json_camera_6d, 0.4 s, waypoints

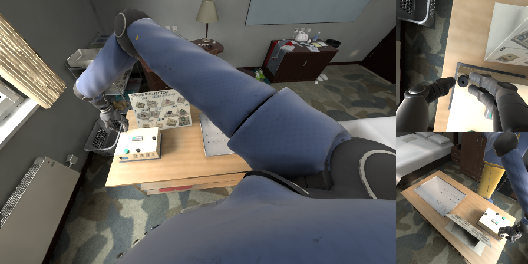R -535 -21 919, 1 60 80, 97 -20 14, 28, tips 0 -26 177, 15 25 178, -15 25 178. Base. Head -26 53. Camera 1650, 0 -60 -80
{"arm": {"position": [-0.535, -0.021, 0.919], "rotation": [-0.244, -0.774, 0.584, 0.970, -0.199, 0.142], "gripper": 0.028, "thumb": [0.000, -0.026, 0.177], "index": [0.015, 0.025, 0.178], "middle": [-0.015, 0.025, 0.178]}, "base": [0.000, 0.000, 0.000], "head": [-0.446, 0.920]}

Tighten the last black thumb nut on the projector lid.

{"arm": {"position": [-0.534, -0.019, 0.918], "rotation": [-0.897, -0.354, 0.267, 0.443, -0.719, 0.535], "gripper": 0.028, "thumb": [0.000, -0.026, 0.177], "index": [0.015, 0.025, 0.178], "middle": [-0.015, 0.025, 0.178]}, "base": [0.000, 0.000, 0.000], "head": [-0.445, 0.920]}
